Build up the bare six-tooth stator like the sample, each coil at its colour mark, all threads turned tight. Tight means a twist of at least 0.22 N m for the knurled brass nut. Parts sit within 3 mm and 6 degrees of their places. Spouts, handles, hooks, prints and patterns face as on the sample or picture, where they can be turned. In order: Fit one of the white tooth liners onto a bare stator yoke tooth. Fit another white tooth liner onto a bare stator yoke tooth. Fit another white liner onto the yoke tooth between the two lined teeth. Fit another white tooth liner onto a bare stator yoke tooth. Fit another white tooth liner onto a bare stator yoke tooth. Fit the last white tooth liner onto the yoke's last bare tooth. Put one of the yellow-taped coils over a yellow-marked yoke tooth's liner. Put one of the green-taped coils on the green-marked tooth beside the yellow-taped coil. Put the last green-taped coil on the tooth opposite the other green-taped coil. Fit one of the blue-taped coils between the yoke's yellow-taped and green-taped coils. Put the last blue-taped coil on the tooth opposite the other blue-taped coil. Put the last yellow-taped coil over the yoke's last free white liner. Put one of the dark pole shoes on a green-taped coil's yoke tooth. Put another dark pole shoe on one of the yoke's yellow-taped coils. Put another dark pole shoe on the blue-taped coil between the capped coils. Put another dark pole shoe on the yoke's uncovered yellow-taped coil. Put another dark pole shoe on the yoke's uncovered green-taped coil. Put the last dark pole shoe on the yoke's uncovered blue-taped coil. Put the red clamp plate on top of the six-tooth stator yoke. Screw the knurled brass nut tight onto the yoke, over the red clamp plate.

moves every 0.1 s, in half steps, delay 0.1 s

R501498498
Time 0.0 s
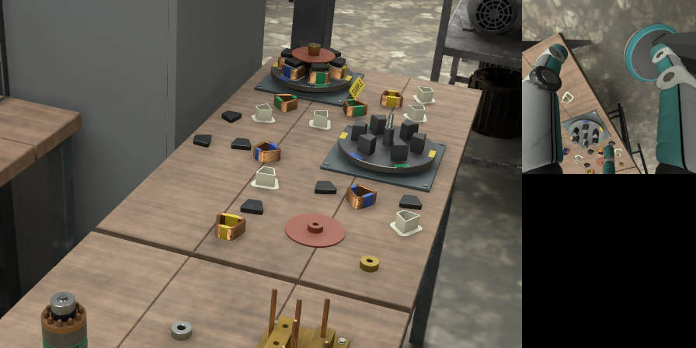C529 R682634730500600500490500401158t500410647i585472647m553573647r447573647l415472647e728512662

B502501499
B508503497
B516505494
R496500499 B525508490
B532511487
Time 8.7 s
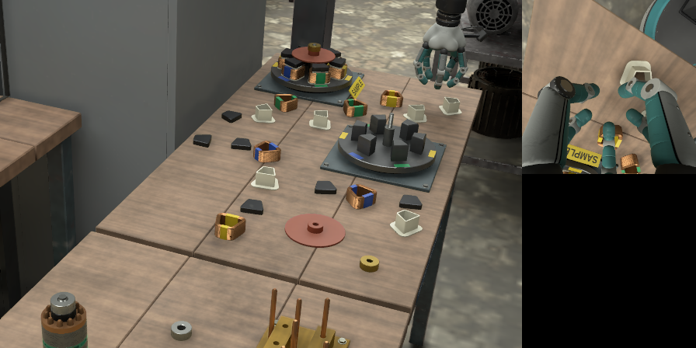C529 R626706756500600500430500428051t500466646i532490646m520527646r480527646l468490646e648564696

R538506459
hold
hold
hold
R501498498
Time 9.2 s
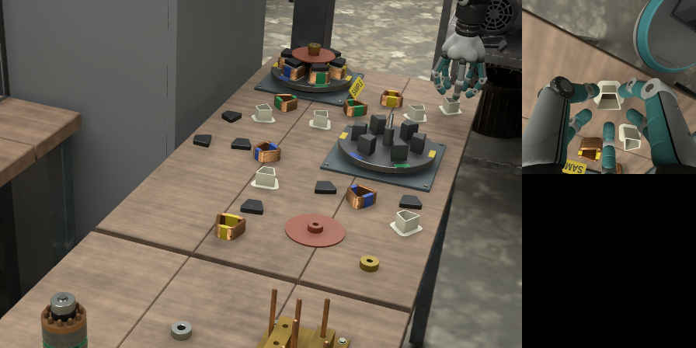C529 R635708747500600500428500430051t500466646i532490646m520527646r480527646l468490646e652560693

hold
R501504498
R501516498
R500528497
R500532497
R501526498t500503500i498501500m498498500r502497500l502501500
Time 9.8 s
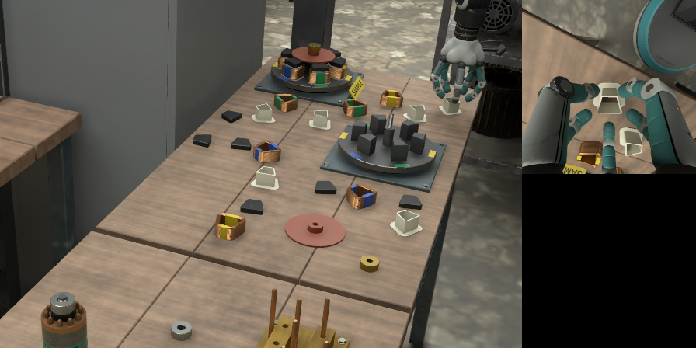C529 R635711747500600500428500430051t500466646i532490646m520527646r480527646l468490646e651562695

R501518498t500502499m498498499r502497499
R501510498t500505498i493502497m495494497r505493497l507502497
Rt500501500i499500500m499499500r501499500l501500500
Ri498500500m499499500r501499500l502500500
Rt500502500i497501499m498497499r502497499l503501499
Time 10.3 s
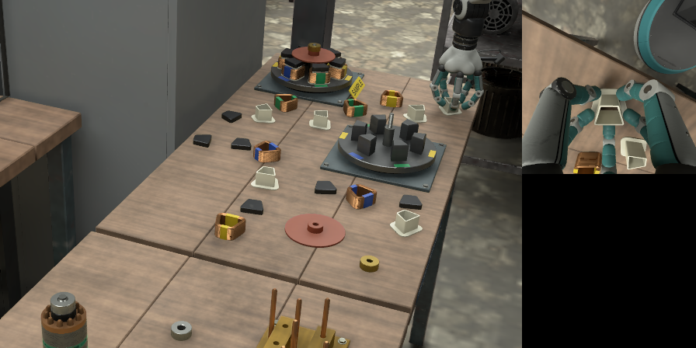C529 R635716747500600500428500430042t500469646i527491645m517523645r484523645l472491645e650566698

Rt500501501i500500501m500500501r500500501l500500501
Rt500503501i498501501m499498501r501498501l502501501
Rt500503501
Rt500505500i497501501m498497501r502497501l503501501
Rt500505500i496501500m498497500r503497500l504501500
Rt500505500i495501500m497496500r503496500l505502500
Rt500501500i495502500m500501500r500499500l500500499
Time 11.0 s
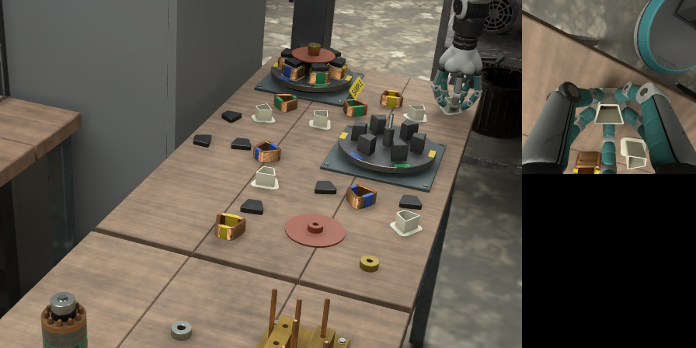C529 R635716747500600500428500430035t500475647i525492647m516521647r485521647l475492647e650566698

Rt500502499i498501499m498498499r502498499l503501499
Rt500505498i494502497m495494497r505494497l507503497
R500498497t500508496i491503495m493491495r507490494l511504495
R501484498
R500470497
R493458489499504502500t500506497r506491495l509504496
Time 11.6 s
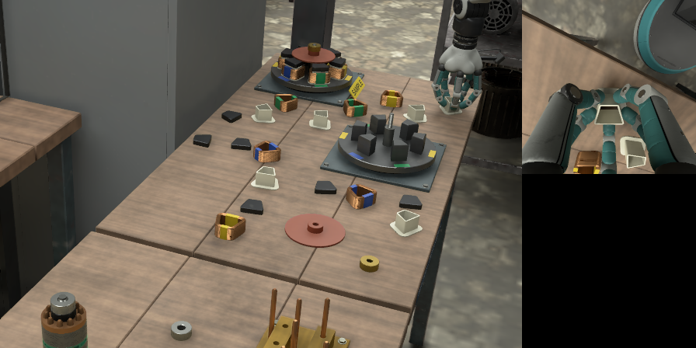C529 R635715747500600500428500430032t500477646i522493646m515520647r486520647l476492646e651565697

R483452480499506502500
R467450461500508500500
R450448444500510500500
R442450435500512500500
R439452432500512500500
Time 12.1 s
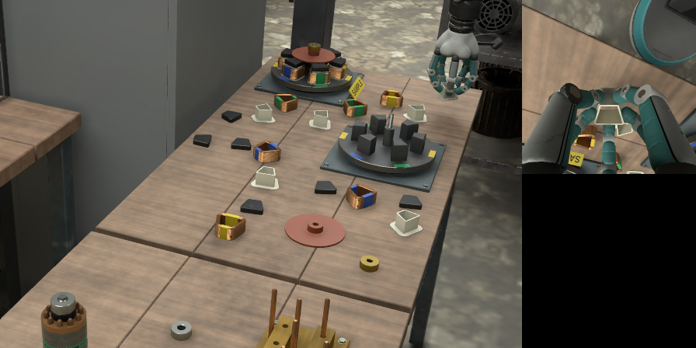C529 R627703740500600500424500435032t500477646i522493646m515520646r486520647l476492646e649555687

R438454431499512502500
R439456432499512502500
R439460432499512502500
R439464432499510502500
R438470434499510502500
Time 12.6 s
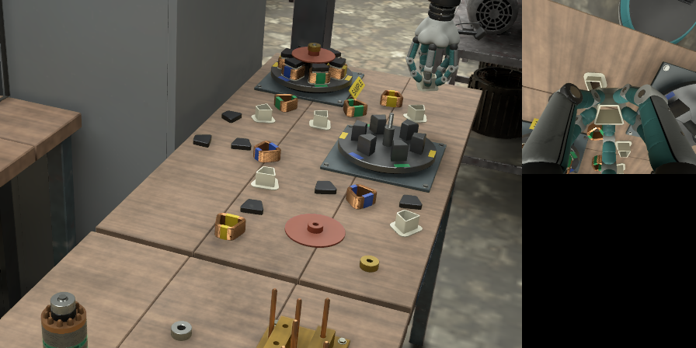C529 R610690721499600500417500444032t500477646i522493646m515520646r486520647l476492646e644546671

R439474432499512502500
R438480434499512502500
R439486432499512502500
R439494432499512502500m493493495
R439502432499510502500
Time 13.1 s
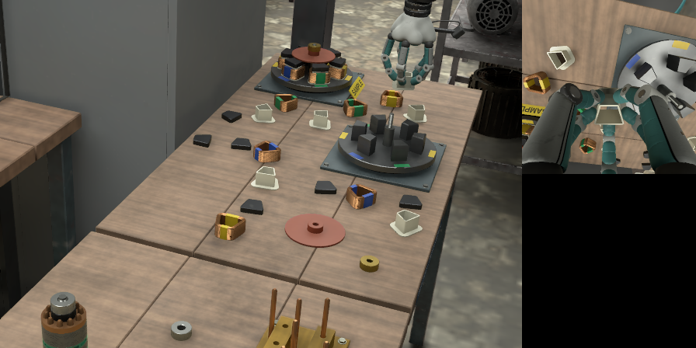C529 R592684703499600501411499454032t500477646i522493646m515520646r486520647l476492646e640542660

R438510434499510502500
R440518435499512502500
R443528438499512502500
R449538443499510502500
R463540458500510503500
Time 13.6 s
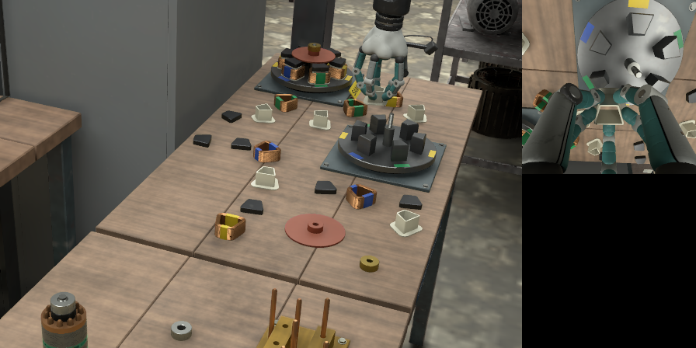C529 R575689684499600500407499464032t500477646i522493646m515520646r486520647l476492646e630545654

R480534475499508502500
R492518491499504502500
Rm493494496l508505496
hold
R503498500
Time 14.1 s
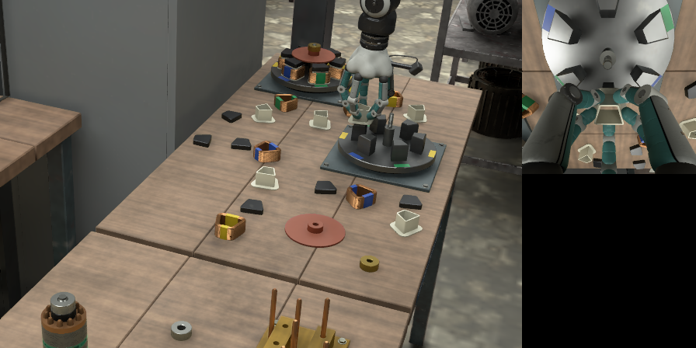C529 R569696678499600500405499469032t500477646i522493646m515520646r486520647l476492646e623549653

hold
hold
R503500503
R503500505
hold
hold
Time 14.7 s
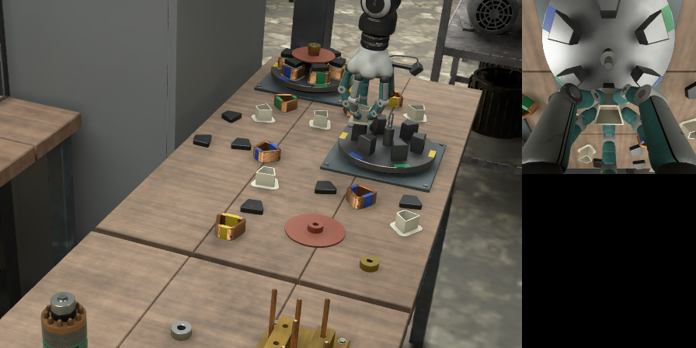C529 R569696678498600500405498469032t500477646i522493646m515520646r485520647l476492646e623549654

hold
R501502498501500498500
R500504500
R500510500501500498500
R503516500
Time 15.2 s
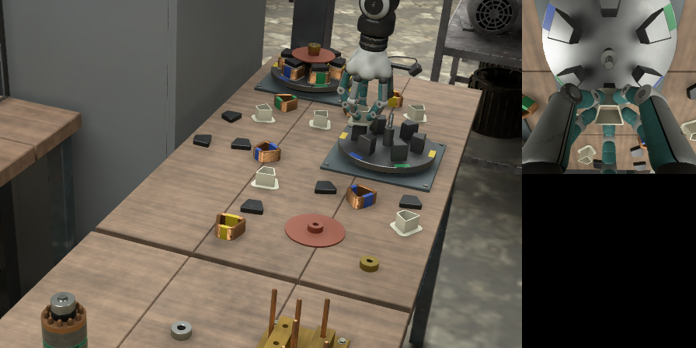C529 R569697678499600501405500469032t500477646i522493646m515520646r485520647l476492646e622550654

R503520500
R502522501
R503524500
R503528500
R502528501
